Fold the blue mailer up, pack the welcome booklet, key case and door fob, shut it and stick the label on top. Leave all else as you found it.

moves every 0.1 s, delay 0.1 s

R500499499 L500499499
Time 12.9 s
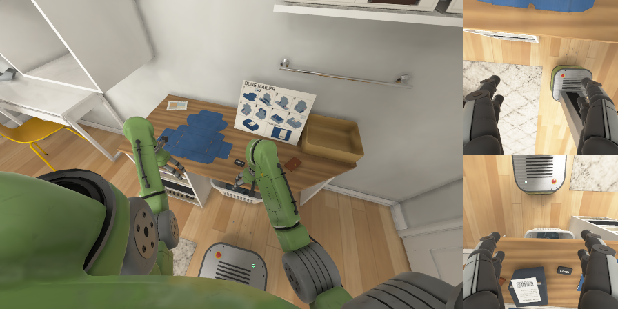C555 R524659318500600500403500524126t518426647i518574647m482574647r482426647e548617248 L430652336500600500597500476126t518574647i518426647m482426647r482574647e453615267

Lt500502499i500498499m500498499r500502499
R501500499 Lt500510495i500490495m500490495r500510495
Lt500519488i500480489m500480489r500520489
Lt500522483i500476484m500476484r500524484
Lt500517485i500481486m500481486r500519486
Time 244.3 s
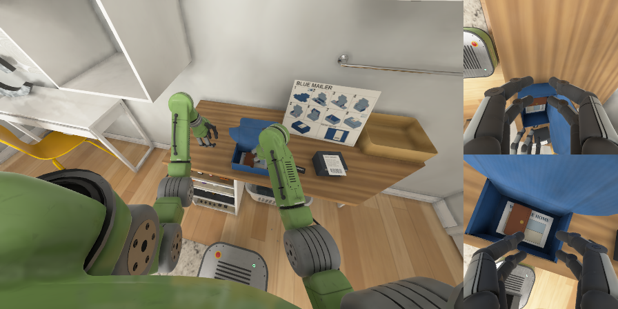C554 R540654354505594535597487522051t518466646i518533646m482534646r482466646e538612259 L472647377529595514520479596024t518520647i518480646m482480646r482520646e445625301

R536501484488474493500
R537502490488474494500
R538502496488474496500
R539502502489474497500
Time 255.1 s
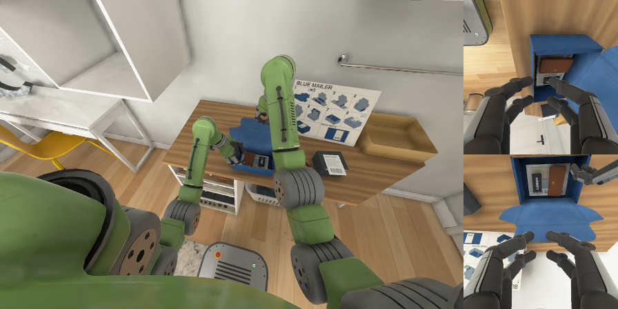C554 R538613382509593535403500523020t519482646i518517646m482517646r482483646e532594297 L511657355555583507517481597024t518520647i518480646m482480646r482520646e451636282

hold
L498500499500500499500
hold
hold
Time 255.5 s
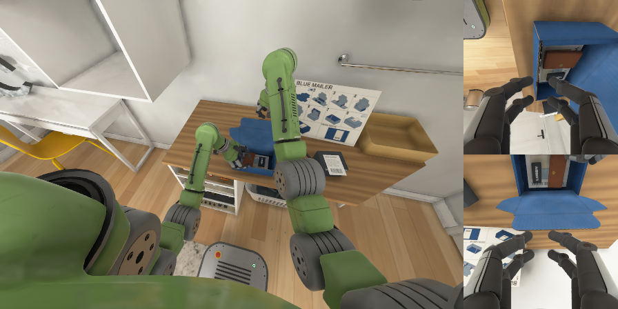C554 R539613384509593536403500523024t519480646i518520646m482519646r482480646e532594298 L512658353557582507517480596024t518520647i518480646m482480646r482520646e451637281

R499502503
hold
hold
L497503500
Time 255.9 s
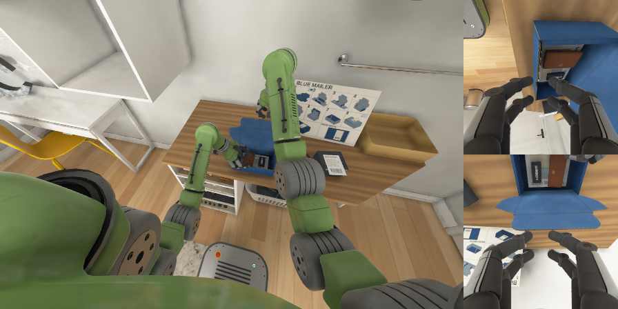C554 R539613384509593536403500523024t519480646i518520646m482519646r482480646e532594297 L512658353557582507517480597024t518520647i518480646m482480646r482520646e451637281

L498511500
L498520500
L499524500
L499525501499500501500
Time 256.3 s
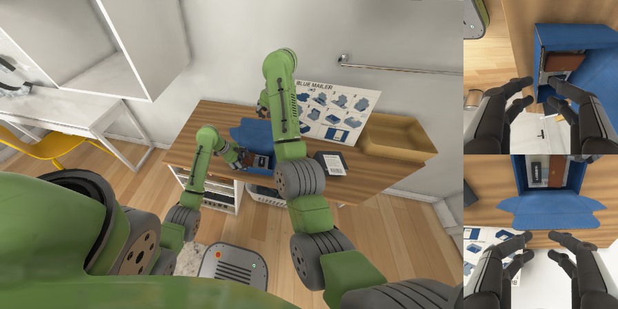C554 R539613385509593536403500523024t519480646i518520646m482519646r482480646e532594298 L512664354557582507517480597024t518520647i518480646m482480646r482520646e451639280

L499525500
L498523500500499500500t500497500i500503500m500502500r500498500
L498515500t500495500i500505500m500505500r500495500
Lt500495500
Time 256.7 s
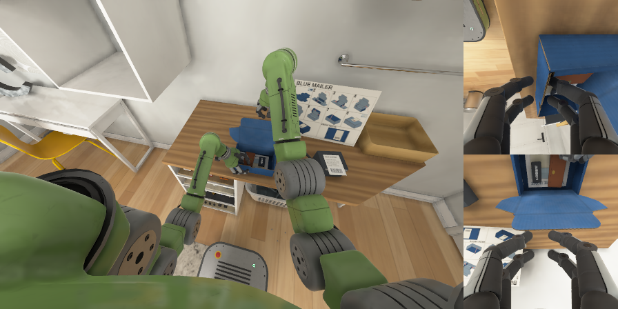C554 R539613384509593536403500523024t519480646i518520646m482519646r482480646e532594298 L513673353557582506516481597021t518519647i518481647m482481646r482519646e450641278

Lt500495500i500505500m500505500r500495500
Lt500495500i500505500m500505500r500495500
Lt500495500i500505500m500505500r500495500
Lt500495500i500505500m500505500r500495500
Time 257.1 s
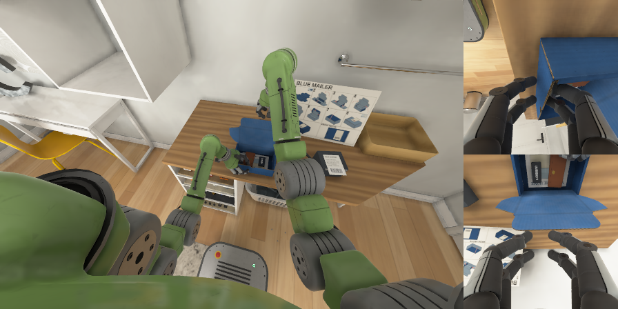C554 R539613385509593536403500523024t519480646i518520646m482519646r482480646e532594298 L513674354557582507516481597008t518512647i518487647m482487647r482513647e450641278

Lt500495500i500505500m500505500r500495500
Lt500495500i500505500m500505500r500495500
Lt500499500i500501500m500505500r500500499
Lt500494497i500509496m500508497r500491496
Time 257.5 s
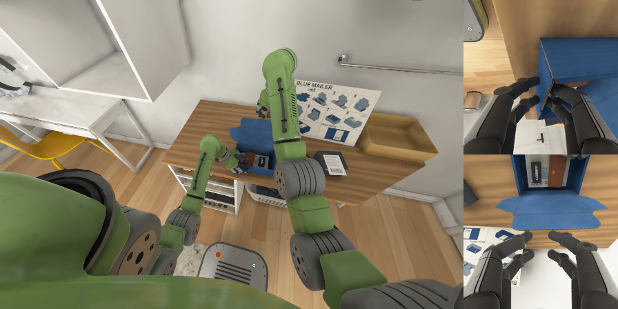C554 R539613384509593536403500523024t519480646i518520646m482519646r482480646e532594298 L513673354557582507516481597001t518508647i518491647m482492647r482509647e450641278

Lt500488493i500518490m500516491r500482491
Lt500482490i500525486m500522486r500475486
Li500523487m500521487r500476487
R499503501 Lt500484491
R499510500
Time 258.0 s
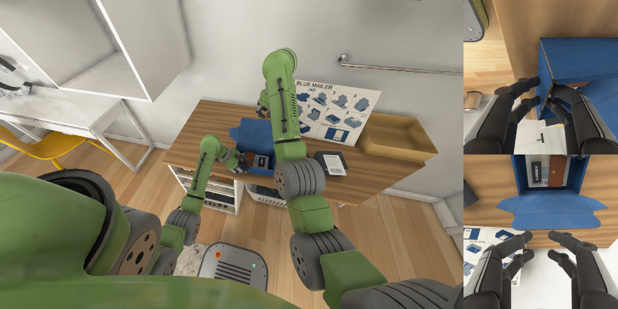C554 R539613384509593536403500523024t519480646i518520646m482519646r482480646e532594297 L513674353557582507516481597000t518506646i518493646m482494646r482508646e450641278

R499518500
R500522500501500500500
R500522500
R499520500502499499500
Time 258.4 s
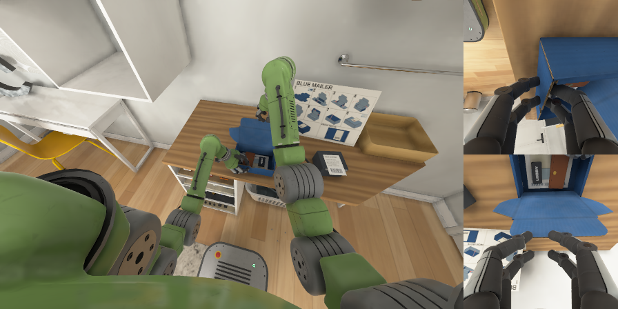C554 R539620384509592537403500523024t519480646i518520646m482519646r482480646e533600295 L513674353557582507516481597000t518506646i518493646m482494646r482508646e450641278

R498518501503499499500
R498517501503500499500
R499516501504501499500
R499513501509500498500
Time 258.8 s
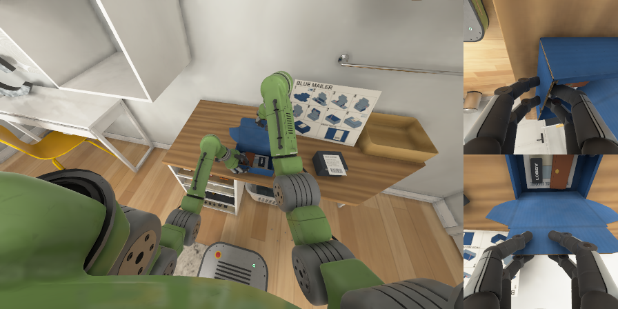C554 R539627384510591541403500523024t519480646i518520646m482519646r482480646e533607292 L513674354557582507516481597000t518506646i518493646m482494646r482508646e450641278

R498510500513500497500
R498509499515500496500
R498511499516500496500
R499512502518500495500
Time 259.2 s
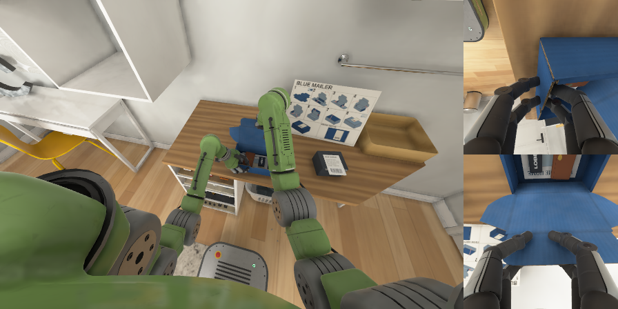C554 R539630384513580558403499523024t519480646i518520646m482520646r482480647e533619282 L513673354557582507516481597000t518506646i518493646m482495645r482508646e450641279

R499512504520500494500m500501500
R500512505521500494500i500501501
R499512505522500494500
R499512505522501494500
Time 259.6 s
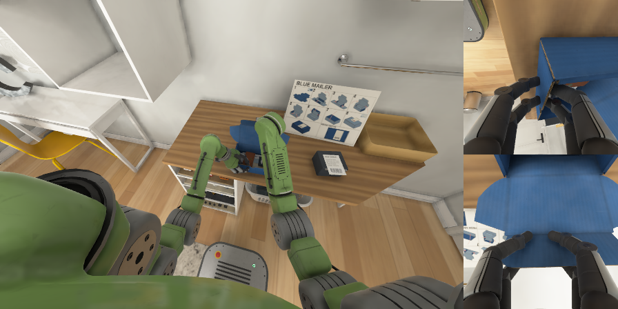C554 R540631386518558579403499522024t519480646i518520646m482521646r482480647e533632270 L513673354557582507516481597000t518506646i518493646m482494645r482508646e450641279

R500512505522501494500i500501501
R499512506522500494500
R499511505521500494500
R498511503521500495500m500499500
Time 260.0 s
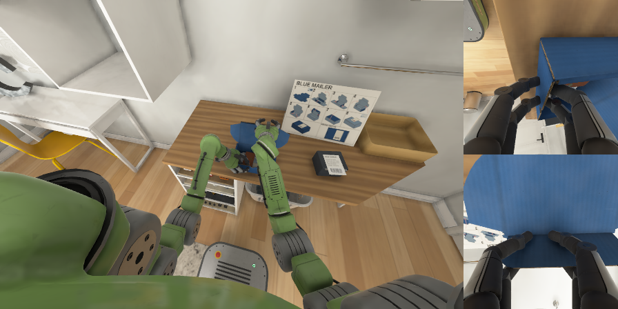C554 R540633388522529593403500523024t519480646i518520647m482521646r482480647e535641260 L513673354557582507516481597000t518506646i518493646m482494645r482508646e451641279

R498512501521500495500
R497511499520500495500
R497510499518500495500
R498509499517500496500m500498501
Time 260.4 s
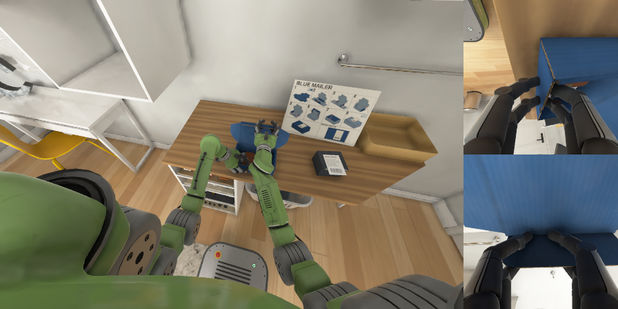C554 R540634388523498597403500523024t519480646i518520647m482521646r482480646e536647254 L513673354557582507516481597000t518506646i518493646m482494645r482508646e450641279

R499509499517500496500r500499500 Lm500520489
R498509500515500496500
R498506501504500499500i500500499
R499502501492500502500m500499499
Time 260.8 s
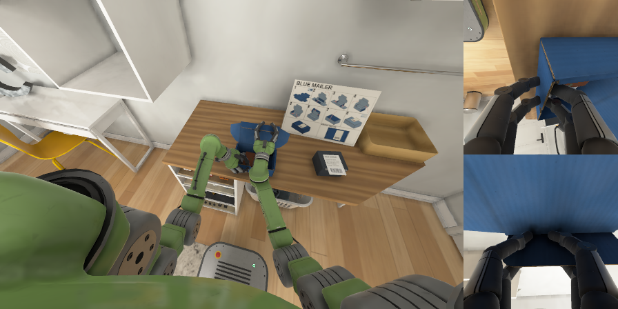C554 R540636387522476595403500523024t519480646i518520647m482520648r482480647e536650254 L513673354557582507516481597000t518506646i518493646m482494645r482508646e451641279

R499499501486500503500
R498498502483500504500
R498499503481500504500
R497500503479500505500i500500501
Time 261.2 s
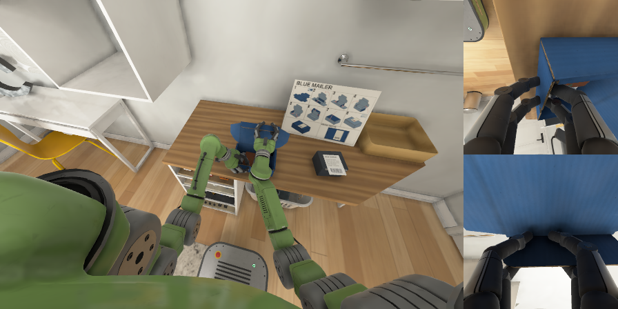C554 R540635387523498597403499523024t519480646i518520646m482519647r482480646e536647254 L513674354557582507516481597000t518506646i518493646m482494645r482508646e450641279

R497500503478500505500r500500501
R496498503477499505500
R497498503477499505500
R497498503477500506500r500501500
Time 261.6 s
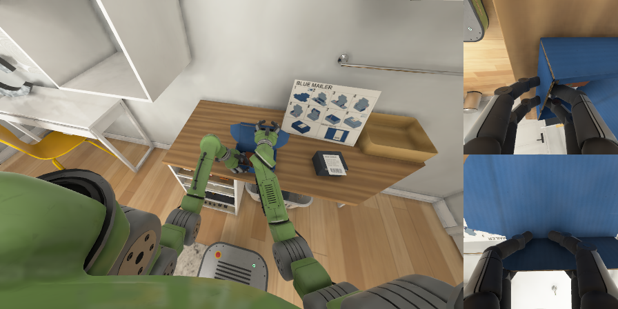C554 R540634387522531593403500523024t519480646i518520647m482519647r482479647e534640262 L513674354557582507516481597000t518506646i518493646m482494645r482508646e450641279

R498498503476500506500r500501499
R498497503476500505500m500501500
R499497503477500505500i500501500
R498493493481501505500
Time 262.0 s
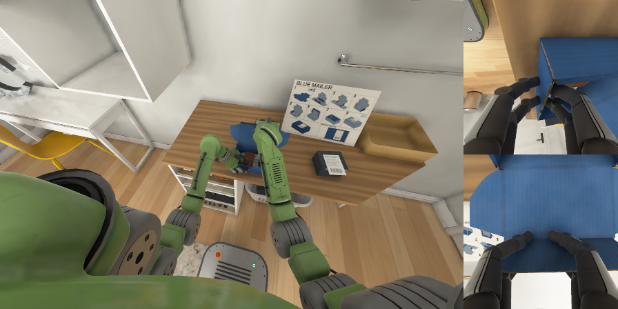C554 R539633387518561577402500522024t519480646i518519647m482520647r482480647e533629276 L513674354557582507516481597000t518506646i518493646m482494646r482508646e450641278

R495488480486501503500
R492484474
R492481475
R493479477500501500500
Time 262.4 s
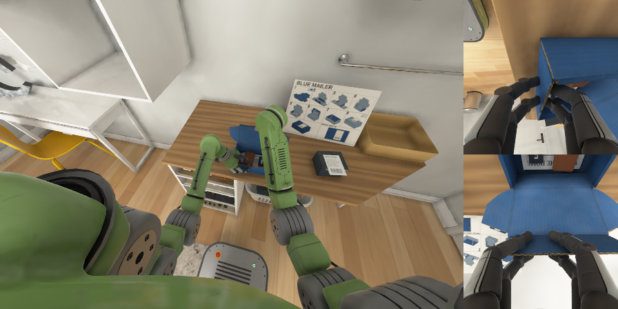C554 R537628378515573567402500522025t519480647i518520647m482520647r482480646e532625275 L513674353557582507516481597000t518506646i518493646m482494646r482508646e450641278

R493480478501501500500
R495487481501501500500 L498501496
R498495484 L498501489
R500500485 L499501485
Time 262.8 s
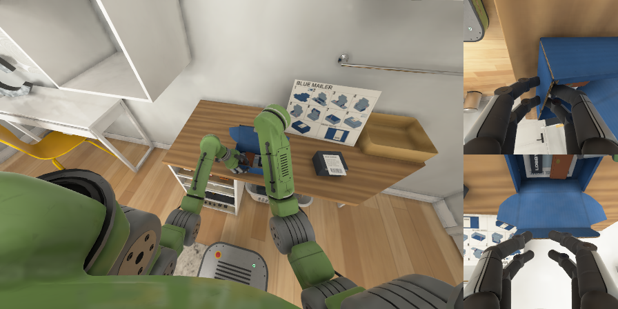C554 R536620369515572568402500522025t519480647i518520647m482520647r482480646e531625270 L513674352557582507516481597000t518506646i518493646m482494646r482508646e450641276

R500501486 L499500485
R499502491 L499501489
R499502497
hold
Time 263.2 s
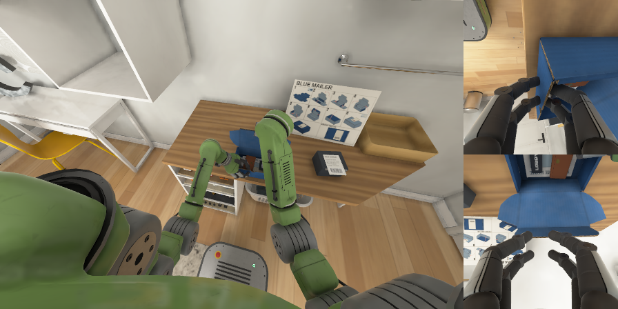C554 R536620364515572568403500522025t519480647i518520647m482520647r482480646e532626268 L513674347557582507516481597000t518506646i518493646m482494646r482508646e449642272

hold
hold
hold
hold
